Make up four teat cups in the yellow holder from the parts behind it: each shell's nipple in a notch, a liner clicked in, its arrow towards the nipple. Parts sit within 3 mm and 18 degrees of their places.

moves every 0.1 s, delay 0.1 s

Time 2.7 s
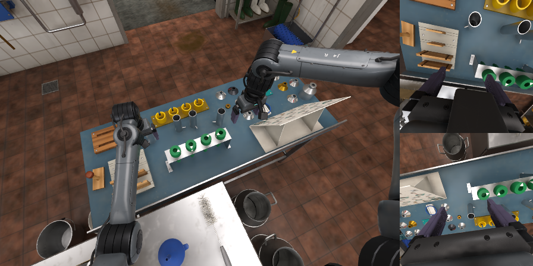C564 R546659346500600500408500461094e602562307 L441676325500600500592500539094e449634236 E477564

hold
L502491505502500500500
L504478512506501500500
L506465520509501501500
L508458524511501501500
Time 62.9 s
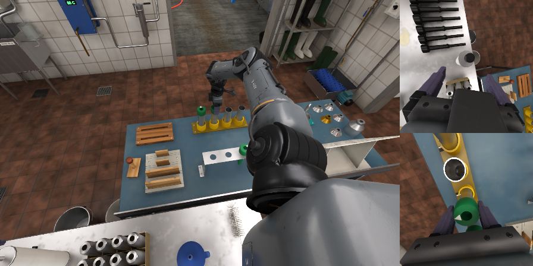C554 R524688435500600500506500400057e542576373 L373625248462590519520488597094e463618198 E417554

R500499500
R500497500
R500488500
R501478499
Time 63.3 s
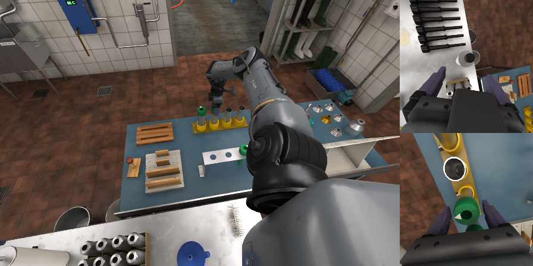C554 R524687435500600500506500400072e543574373 L373625248462590519520488597094e463618198 E417554

R504470494
R508469485
R515479469e528455494
R522491453e532458490
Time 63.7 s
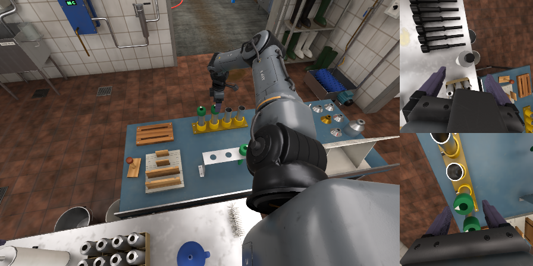C554 R527675430500600500506500400072e552557372 L373625248462590519520488597094e463618198 E417554

R526499443
R527500440
R527500440
R527501441
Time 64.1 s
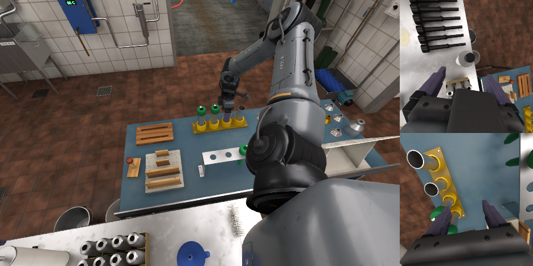C554 R538674406500600501506501400072e564542366 L373625248462590519520488597094e463618198 E417554

R527501441
R526500441
R526500443
R524502447
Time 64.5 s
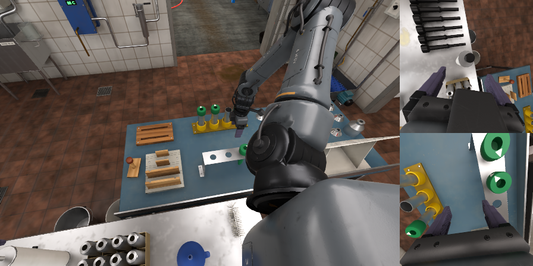C554 R549674380500600500506500400072e570533360 L373625248462590519520488597094e463618198 E417554

R518504461
R511506476
R506506488
R502505495
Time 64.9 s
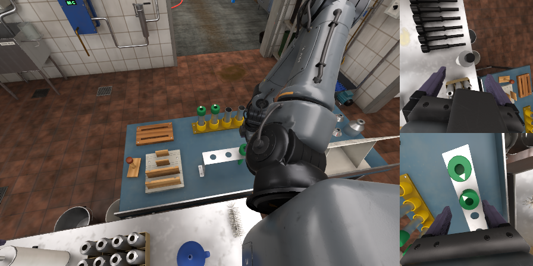C554 R556676365500600500506500400072e572532359 L373625248462590519520488597094e463618198 E417554

hold
hold
R500501501
hold
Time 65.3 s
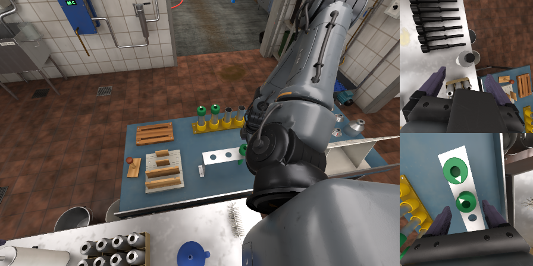C554 R557677364500600500506500400072e571533359 L373625248462590519520488597094e463618198 E417554

hold
hold
R500508500
R500518500
R500523500e497521510
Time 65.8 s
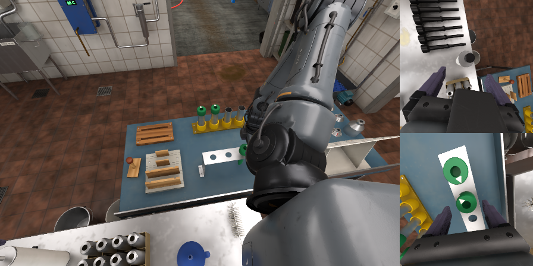C554 R557679364500600500506500400072e570536361 L373625248462590519520488597094e463618198 E417554

R500522500500500500464
R500516500
R500510500
hold
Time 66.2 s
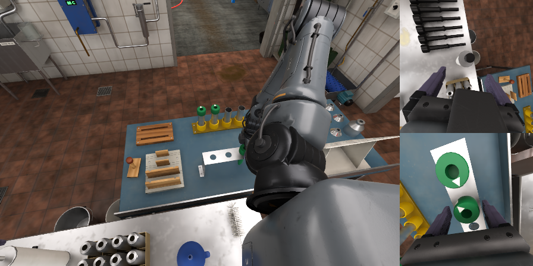C554 R556688364500600500506500400072e568543364 L373625248462590519520488597094e463618198 E417554

hold
hold
hold
hold
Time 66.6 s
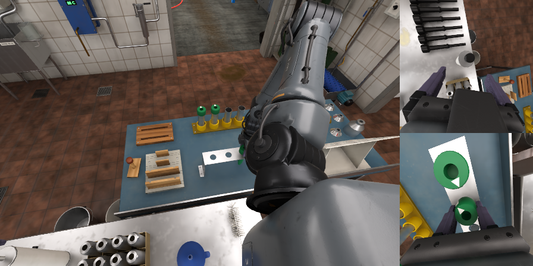C554 R557688364500600500506500400041e568544365 L373625248462590519520488597094e463618198 E417554

hold
R500490500
R501478500500499500497
R501461501500496500500
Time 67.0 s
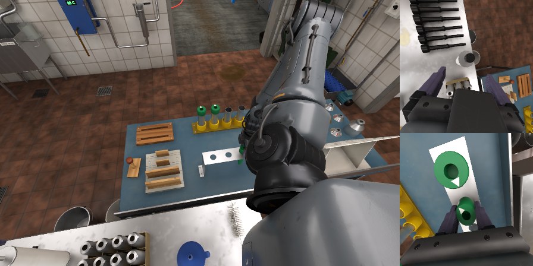C554 R557685364500600500506500400039e570539362 L373625248462590519520488597094e463618198 E417554

R500447501500493500500
R500441501500489500500
R500442501500486500500
R499451508500484500500
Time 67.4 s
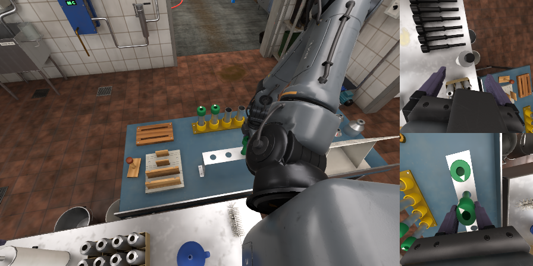C554 R557662365500600500519500402038e573517349 L373625248462590519520488597094e463618198 E417554

R497463520499482500500
R493479538499480500500
R491492553500480500500
R490498560500480501500
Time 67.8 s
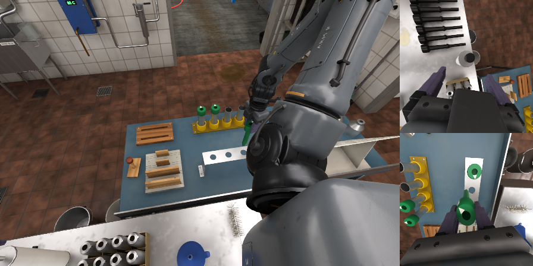C554 R555649377500600500546500411038e569512347 L373625248462590519520488597094e463618198 E417554

R490500561500480501500
R490500561501481500500
R489500561501481500500
R489500561500482500500
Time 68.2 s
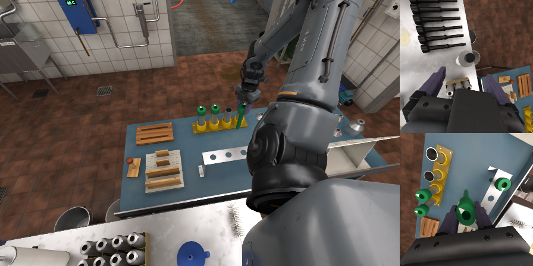C554 R551649403500600499570500428038e561520357 L373625248462590519520488597094e463618198 E417554

R490500561501483500500
R491501558501485500500
R492503553501487500500
R494506538501491500500
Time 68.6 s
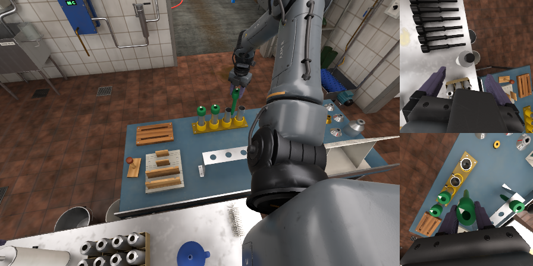C554 R546649429500600499586500448038e551534366 L373625248462590519520488597094e463618198 E417554

R497507523501496500500
R499506511
R500504504
R500502501
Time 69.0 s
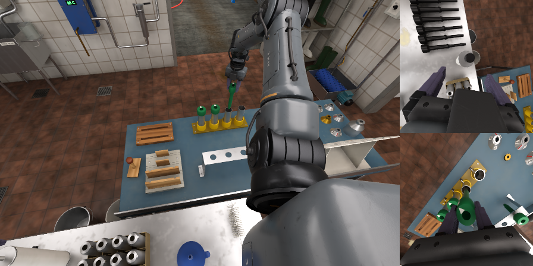C554 R545652438499600499589500454038e549540369 L373625248462590519520488597094e463618198 E417554

hold
hold
hold
R500511500
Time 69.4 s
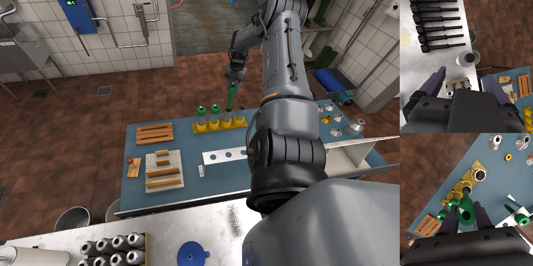C554 R545652438499600500588500453038e549541369 L373625248462590519520488597094e463618198 E417554

R499524499
R499539498
R499549499
R499554499
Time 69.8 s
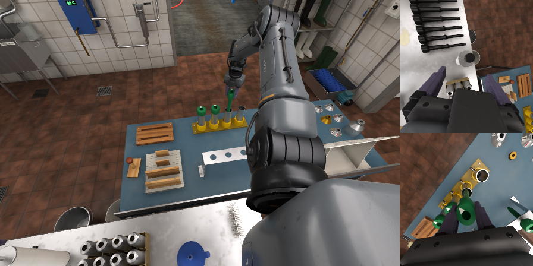C554 R545668438500600500588500453039e548553372 L373625248462590519520488597094e463618198 E417554

R499552500
R500542501
R501530500
R500519500
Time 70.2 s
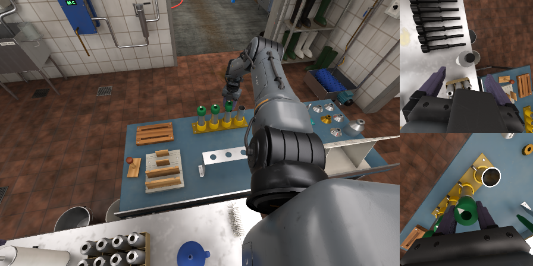C554 R545687438499600499588500453047e547570373 L373625248462590519520488597094e463618198 E417554

R499514498
R499513496
R498518493500499500500
R499519491
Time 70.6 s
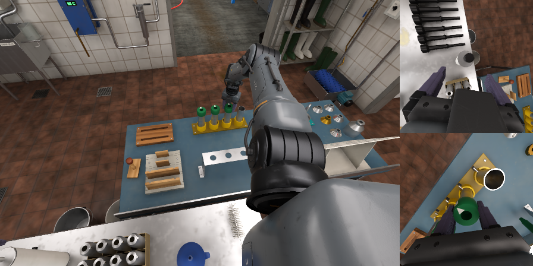C554 R545697440500600500589500454051e547581374 L374634250462590520520487597094e464627199 E417554

hold
hold
R498510496
R498503499500500500521
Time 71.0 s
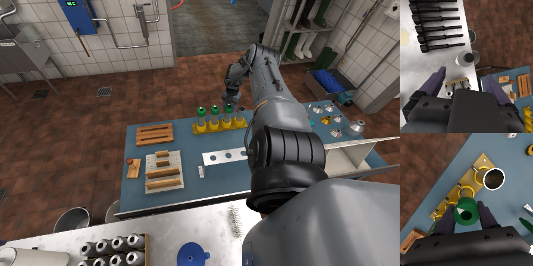C554 R545689438500600500588500453052e546572372 L373625249462590520520488597094e463618198 E417554

R499501500
R499500500
hold
hold
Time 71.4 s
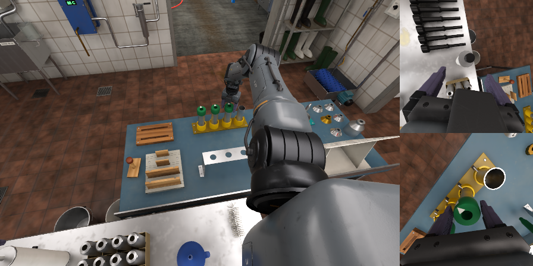C554 R544689438500600500588500453072e546572373 L373625248462590519520488597094e463618198 E417554

R500498500
R500496500
R500488500
R501479499500499500500
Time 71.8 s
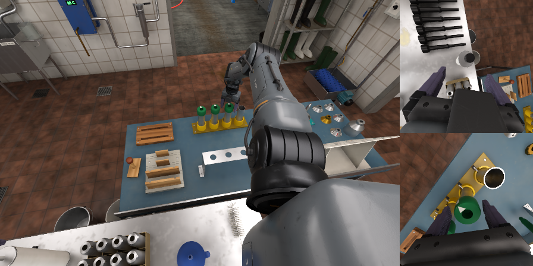C554 R544686438500600500588500453072e547570373 L373625248462590519520488597094e463618198 E417554

R504471494500497500500
R508470484500494500500
R516479467500490500500
R523491450499487500500
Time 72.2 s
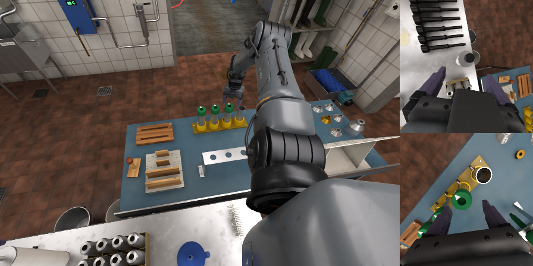C554 R548675430500600501592500462072e549551371 L373625249462590519520488597094e463618198 E417554

R526498442499484500500
R526500441499482501500
R527501441499482501500
R528501441500481500500
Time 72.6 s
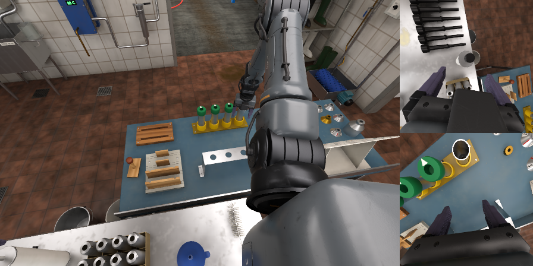C554 R560674405500600500599500487072e550537368 L373625248462590519520488597094e463618198 E417554

R527500442500481500500
R526500442499483500500
R525501444499485500500
R523502449499486500500
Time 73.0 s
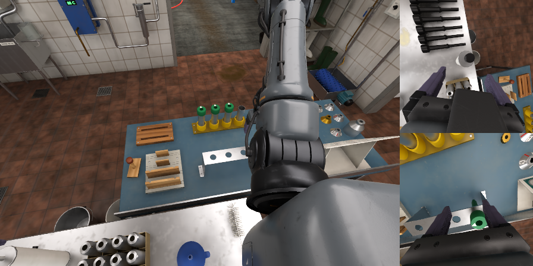C554 R571675379500600500599500514072e550533366 L373625248462590519520488597094e463618198 E417554

R517504463500491500500
R511506478500496500500
R505506489
R502505496
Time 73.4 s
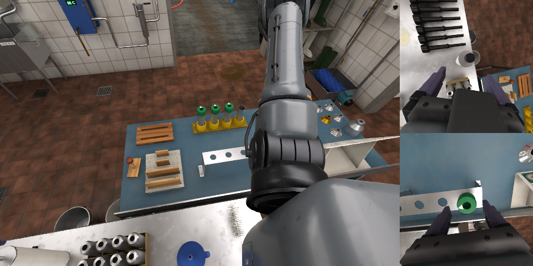C554 R576677368500600500597500522072e550536367 L373625248462590519520488597094e463618198 E417554

hold
R500501500
hold
hold
R500509500
